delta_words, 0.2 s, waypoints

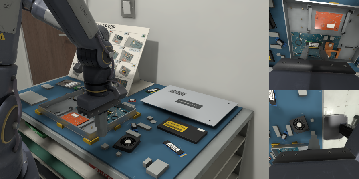R -96 368 578, 0 100 1, -65 1 -76, 0. L -123 366 775, 0 100 0, -76 0 66, 36. Base. Camera 431, -1 39 92, 100 2 0

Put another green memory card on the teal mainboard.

R left 1 tipaway 0 L left 1 tipaway 0 B494481532
